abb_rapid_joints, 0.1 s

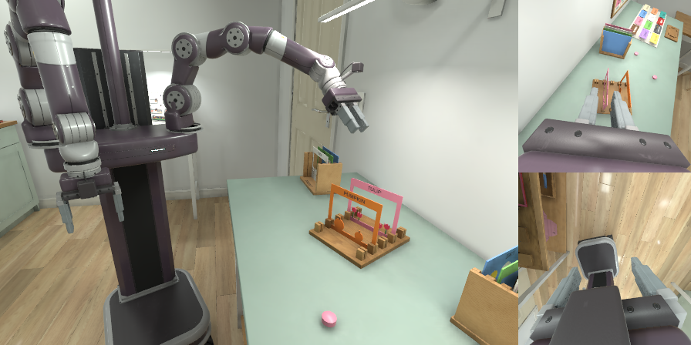R joints -14 23 23 126 0 9 15, 328 -119 879, 0 0 -100, 0 -100 0, 94. L joints 49 15 53 48 -124 -45 -86, 527 533 1077, 75 -3 -67, -4 -100 0, 26. Torso joints 707. Base. Camera 1014 -74 1212, -80 48 -35, 51 86 0
T_ROB_R: MoveAbsJ [-14.4,22.7,22.5,125.5,-0.2,9.3,14.6], vmax, fine, tool0;
T_ROB_R: g_MoveTo 94.0;
T_ROB_L: MoveAbsJ [49.4,15.1,52.5,47.8,-124.4,-45.4,-86.0], vmax, fine, tool0;
T_ROB_L: g_MoveTo 25.8;
Set_torso [707.1];
Set_base [0.0,0.0,0.0];

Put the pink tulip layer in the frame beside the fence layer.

T_ROB_R: MoveAbsJ [-14.4,22.7,22.5,125.5,0.0,9.3,14.4], vmax, fine, tool0;
T_ROB_L: MoveAbsJ [43.0,22.9,48.8,45.3,-127.1,-37.8,-78.4], vmax, fine, tool0;
Set_base [-0.2,0.1,0.0];
